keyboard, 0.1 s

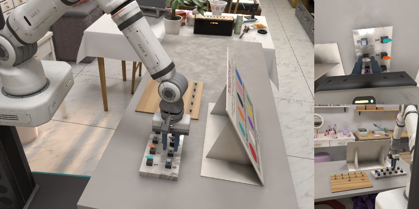R 53 637 678, 1 100 0, -98 1 18, 25. Base. Camera 699, 1 57 82, 100 -1 0

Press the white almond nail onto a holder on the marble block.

> d1 r1 w1 z15
